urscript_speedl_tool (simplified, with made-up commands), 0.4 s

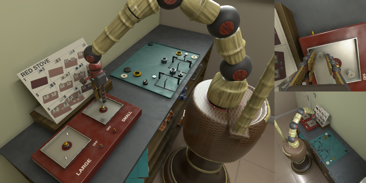R -211 712 737, 0 100 0, 74 0 -68, 34. Base. Camera 816, -1 67 74, 100 2 0

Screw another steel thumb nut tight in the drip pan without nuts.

speedl(in_tool([0.080, 0.007, -0.103, 0.00, 0.00, -0.39]), a=5)
rq_move(178)
set_base([0.000, 0.000, 0.000])
